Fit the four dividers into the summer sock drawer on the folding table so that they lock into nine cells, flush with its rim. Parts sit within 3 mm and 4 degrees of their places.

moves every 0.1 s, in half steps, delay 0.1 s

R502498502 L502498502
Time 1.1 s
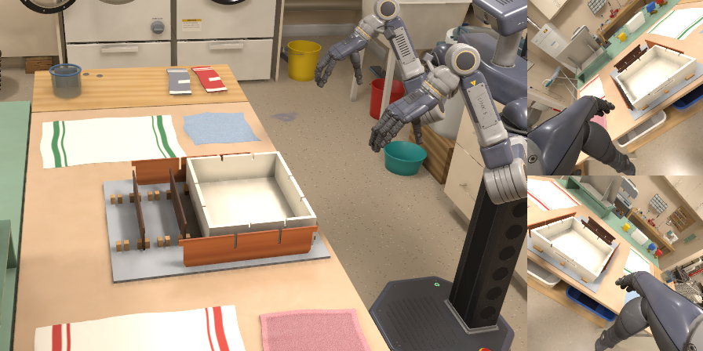C531 R564679688500600500403500474096t515488623i521606624m504606625r487607622l472604602e626690677 L589676595500600500597500526096t515512623i521394624m504394625r487393622l472396602e652686576

R502494502 L502494502
R501484504e500486500 L502482502e500486500
R501470504e500472500 L501468504e500470500
R504458503e498460500 L503456505e498460502
R504448503e498452502 L504448503e498454502
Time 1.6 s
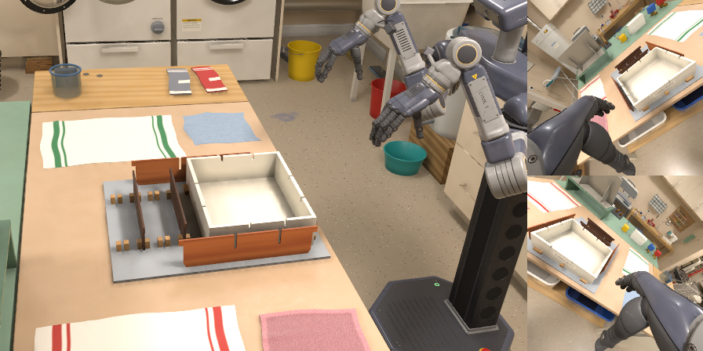C531 R564673688500600500403500474096t515488623i521606624m504606625r487607622l472604602e625684677 L589670595500600500597500526096t515512623i521394624m504394625r487393622l472396602e652680576

R502452502e498454502 L502452502e498456502
R502460502e498462500 L501460504e498462500
R502460502e498462500 L502458502e500460500
R501456504e500458500 L502456502e500458500
R501460504e500460500 L502458502e500462500
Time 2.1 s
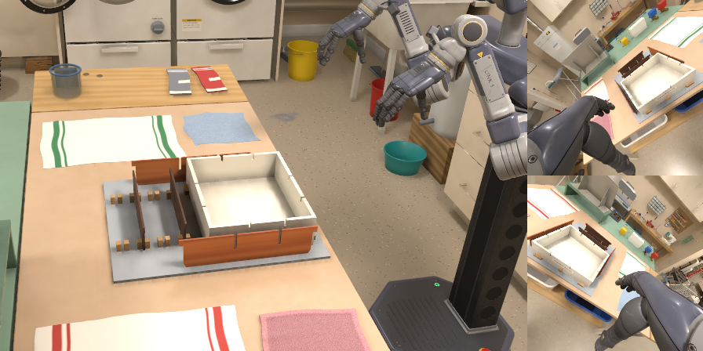C531 R564661689500600500403500474096t515488623i521606624m504606625r487607622l472604602e625672677 L589657595500600500597500526096t515512623i521394624m504394625r487393622l472396602e652668576

R502462502e500464500 L503460505e498464500
R502460502e500462500 L501458504e500460500
R504460503e500462500 L502460502e500462500
R504468503e500468500 L502468502e500470498
R502480502e500480498 L504480503e500482498
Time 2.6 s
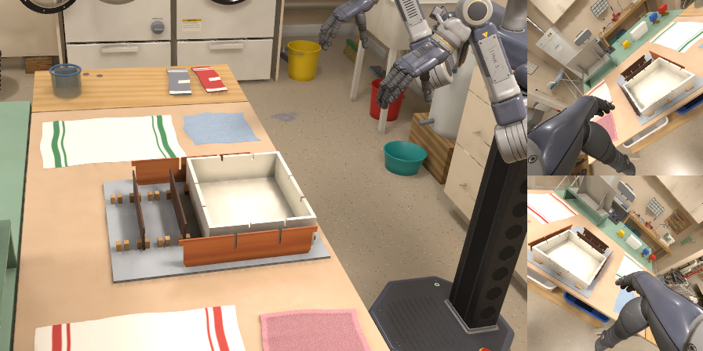C531 R564650688500600500403500474096t515488623i521606624m504606625r487607622l472604602e625661677 L589647595500600500597500526096t515512623i521394624m504394625r487393622l472396602e652658576

Le498494500
R501500504 L502500502
hold
L501496504
hold
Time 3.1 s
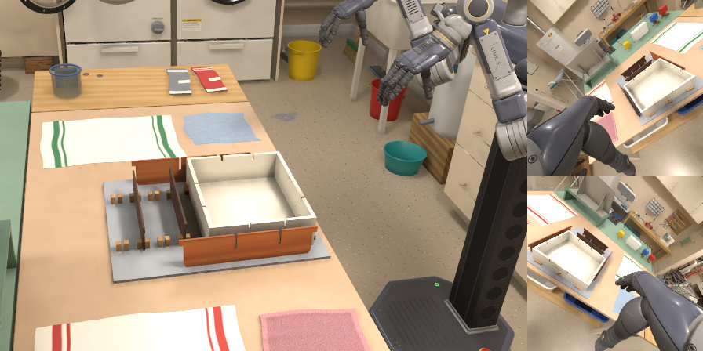C531 R564650688500600500403500474096t515488623i521606624m504606625r487607622l472604602e626660677 L589646595500600500597500526096t515512623i521394624m504394625r487393622l472396602e652657576

B502501500
B507502500
B514504500
B521507500
B529509501
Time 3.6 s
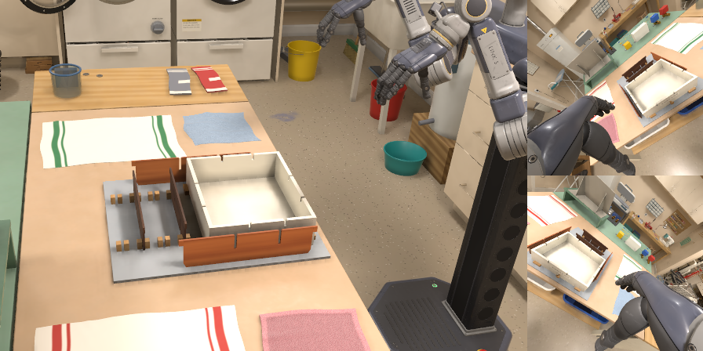C531 R560649686500600500403500474096t515488623i521606624m504606625r487607622l472604602e621660673 L584646592500600500597500526096t515512623i521394624m504394625r487393622l472396602e647657573

B535511501
B540512501
B545514500
B549515501
B552516501
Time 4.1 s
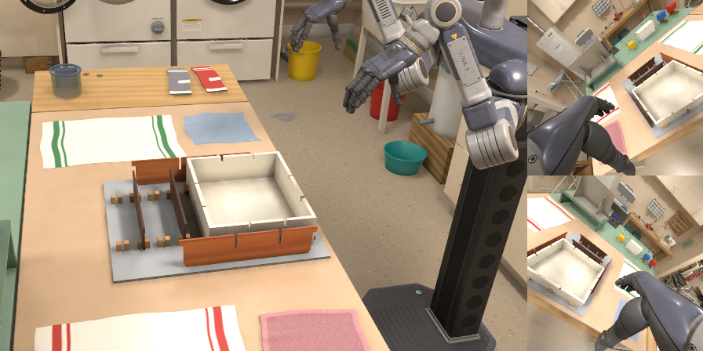C531 R539650672500600500403500474096t515488623i521606624m504606625r487607622l472604602e600660660 L564646579500600500597500526096t515512623i521394624m504394625r487393622l472396602e627657560

B553517501
B555517501
R504498503 B555517501
B554516501
B551516501
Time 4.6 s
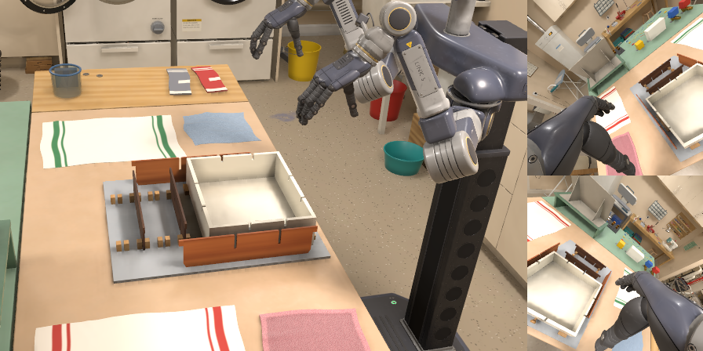C531 R512650654500600500404500473096t515488623i521606624m504606625r487607622l472604602e574660643 L537646561500600500596500526096t515512623i521394624m504394625r487393622l472396602e601657543

B549515501
B545514501
B540512500
B534511500
B528509501
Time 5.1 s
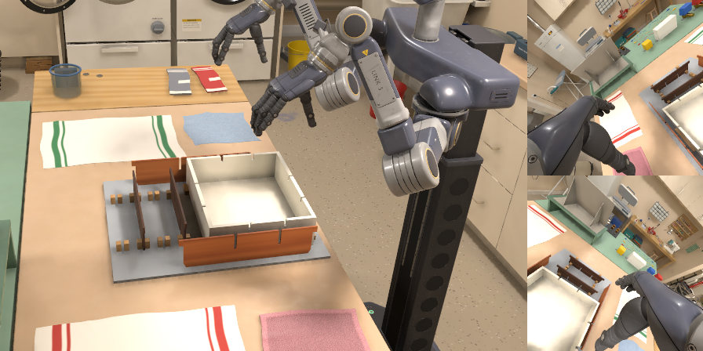C531 R491650641500600500404500473096t515488623i521606624m504606625r487607622l472604602e553660630 L516646547500600500596499527096t515512623i521394624m504394625r487393622l472396602e580657529

B522507501
B515504500
B507502500
hold
hold
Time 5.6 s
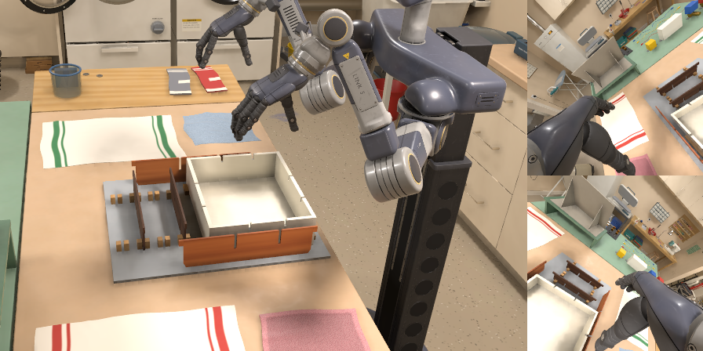C531 R485650637500600500404500473096t515488623i521606624m504606625r487607622l472604602e547660626 L510646543500600500596500527096t515512623i521394624m504394625r487393622l472396602e574657525

hold
hold
hold
hold
hold
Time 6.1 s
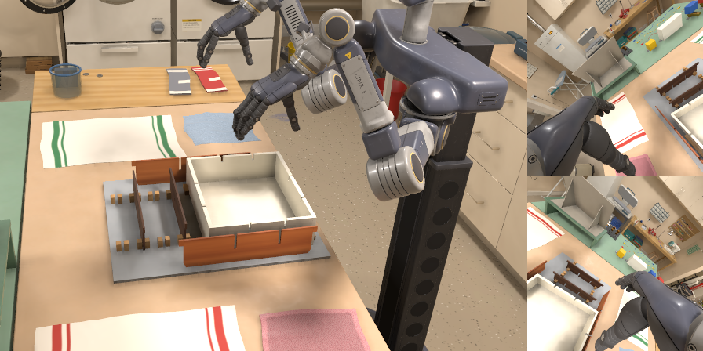C531 R485650637500600500404500473096t515488623i521606624m504606625r487607622l472604602e547660626 L511646543500600500596500527096t515512623i521394624m504394625r487393622l472396602e574657525

hold
hold
hold
E502510
E506535
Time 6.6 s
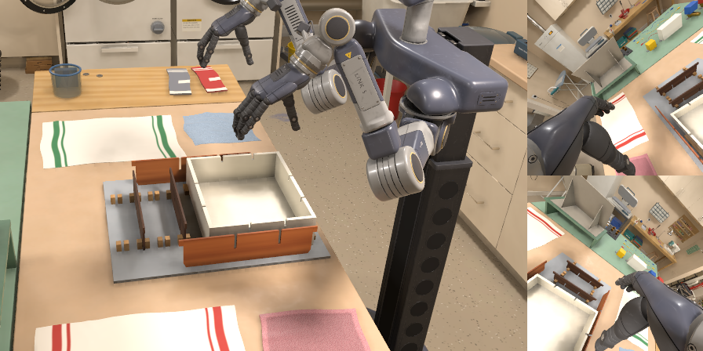C531 R485650637500600500404500473096t515488623i521606624m504606625r487607622l472604602e547660626 L511646544500600500596500527096t515512623i521394624m504394625r487393622l472396602e574657525

E510565
E513585
E513584
E510561
hold
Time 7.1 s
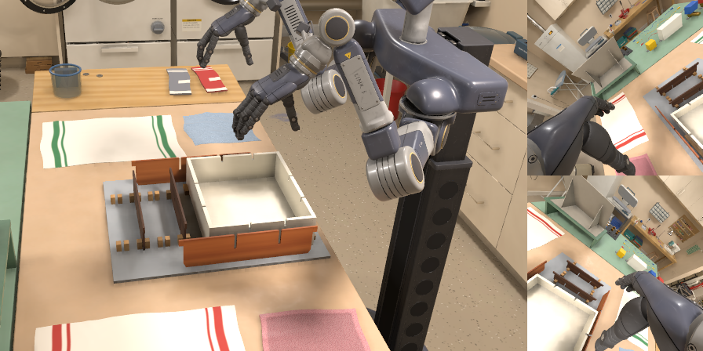C531 R485650637500600500404500473096t515488623i521606624m504606625r487607622l472604602e547660626 L511646544500600500596500527096t515512623i521394624m504394625r487393622l472396602e574657525

hold
hold
hold
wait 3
R499498504
R495492505499500504500
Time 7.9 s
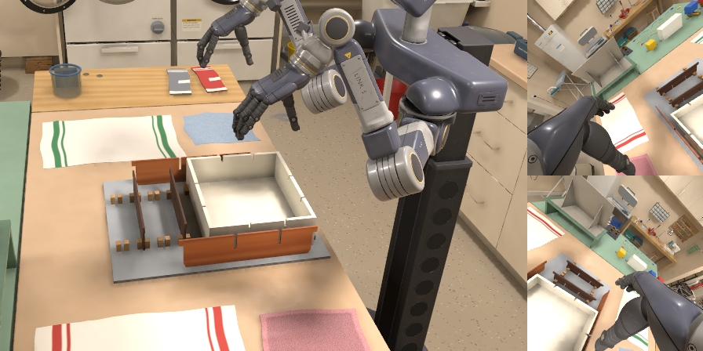C531 R485650637500600500404500473096t515488623i521606624m504606625r487607622l472604602e547660626 L511646543500600500596500527096t515512623i521394624m504394625r487393622l472396602e574657525

R486482506499502510500e481506507
R474472509500502516500e467510514
R464464511498502522500e457512519
R457456511499502527500e452512524
R454448510500502529500e446516530
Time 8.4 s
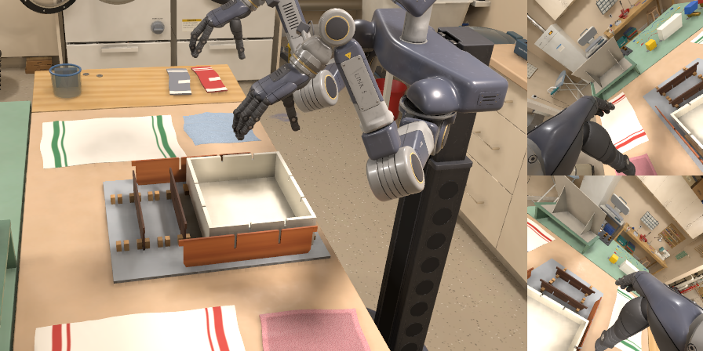C531 R478643638486599500404486475096t515488623i521606624m504606625r487607622l472604602e538662630 L511646544500600500596500527096t515512623i521394624m504394625r487393622l472396602e574657525

R450444509503502532500e439516539
R446444508505500535500e432520550
R447448504505496535500e427520561
R446456501508494531500e426518573
R442470498511494526500e430520580
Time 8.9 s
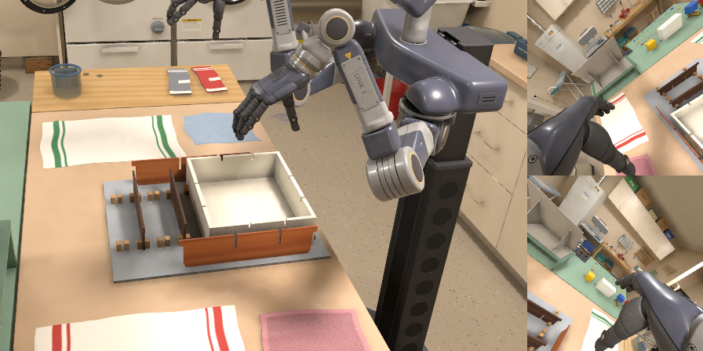C531 R462628639456590504413459472096t515488623i521606624m504606625r487607622l472604602e519666645 L511646543500600500596500527096t515512623i521394624m504394625r487393622l472396602e574657525

R441490494513492520500e433520589
R439512495515490514500e440522597
R435534501515488506500e448524606
R435558509511488497500e457522610
R434580519509492490500e467522611
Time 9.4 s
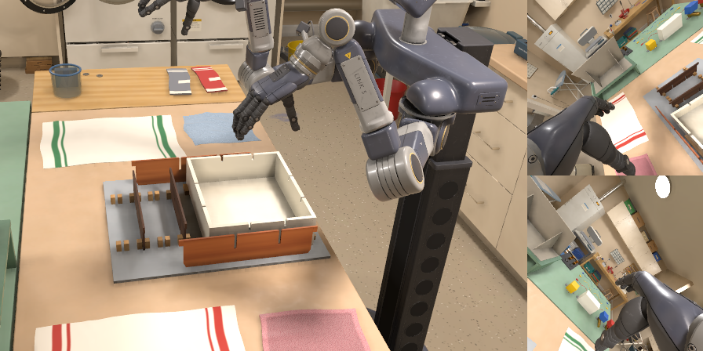C531 R444630638444582512422453459096t515488623i521606624m504606625r487607622l472604602e503671672 L511646543500600500596500527096t515512623i521394624m504394625r487393622l472396602e574657525

R437598532507494483500e476518616
R443612546503496476500e487520613
R450620559497500472500e495514607
R460622568494504469500e504514603
R471618575490506468500e510512592
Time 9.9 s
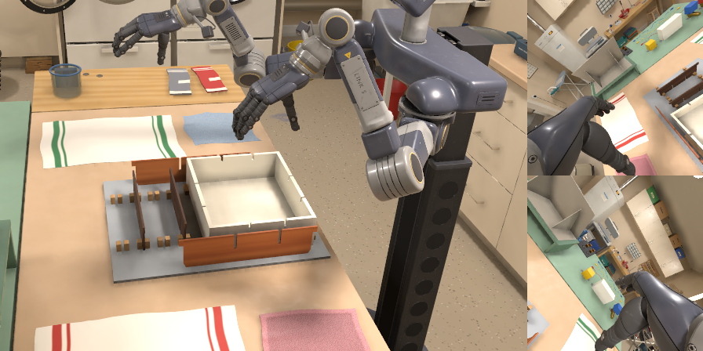C531 R428660649462591514415472455096t515488623i521606624m504606625r487607622l472604602e500676702 L511646544500600500596500527096t515512623i521394624m504394625r487393622l472396602e574657525

R481612576488510468500e516512583
R490600574487512471500e519510574
R495588569487512473500e521508564
R501574563488512478500e518504553
R504558553488512482500e517504542
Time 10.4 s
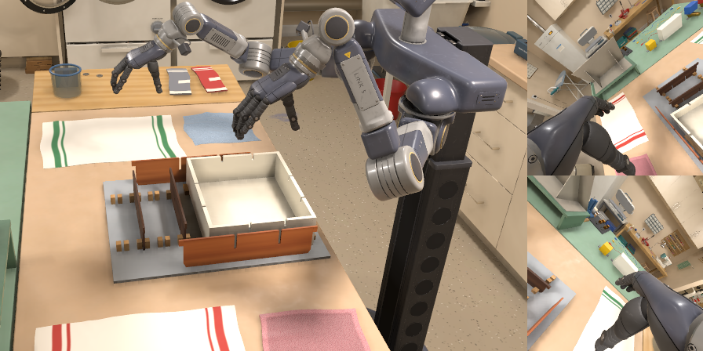C531 R425689669490599506406493466096t515488623i521606624m504606625r487607622l472604602e506678722 L511646544500600500596500527096t515512623i521394624m504394625r487393622l472396602e574657525

R505544541492510485500e513502529
R505530526494506490500e508502517
R504516514497502495500e504502507
hold
hold
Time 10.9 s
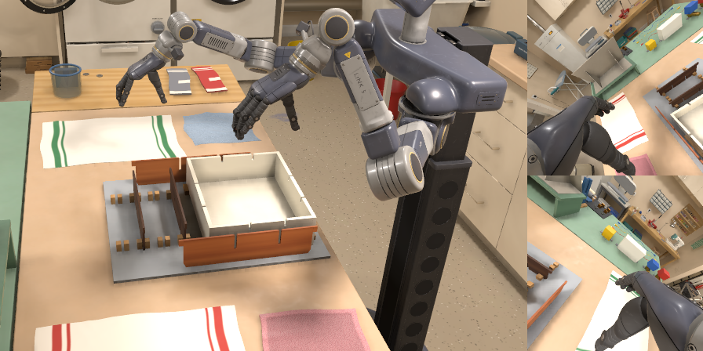C531 R425698676500600500404500473096t515488623i521606624m504606625r487607622l472604602e508679727 L511646544500600500596500527096t515512623i521394624m504394625r487393622l472396602e574657525

hold
hold
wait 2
R504496501
hold
hold
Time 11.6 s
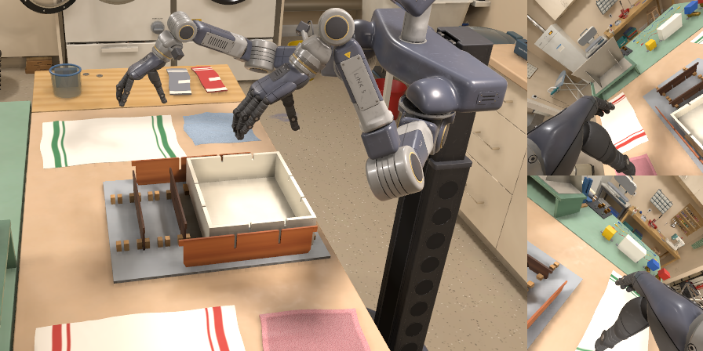C531 R426698676500600500404500473096t515488623i521606624m504606625r487607622l472604602e508679727 L511646544500600500596500527096t515512623i521394624m504394625r487393622l472396602e574657525

R504498501
hold
Rt500501501i500499501m500498500r500498500l500499501 Lt500499500i500501500m500502500r500502500l500501501
R511500491500496500500t500510501i500490501m500490500r500490500l500493504 L507510498500502500500t500490501i500510501m500510500r500510500l500507504e514508494
R522504473502490501500t500512501i500487501m500488500r500488500l500492504 L514528494500506500500t500489501i500513501m500512500r500512500l500508504e529516487
R538506453504480499500t500515501i500487500m500488500r500488500l501492504 L525548484500508500500t500485501i500514501m500512500r500512500l501508504e556528478
R551506435506472500500t500513500i500488500m500488500r500488500l501491504 L533568478500512500500t500487500i500512500m500512500r500512500l501509504e589532473
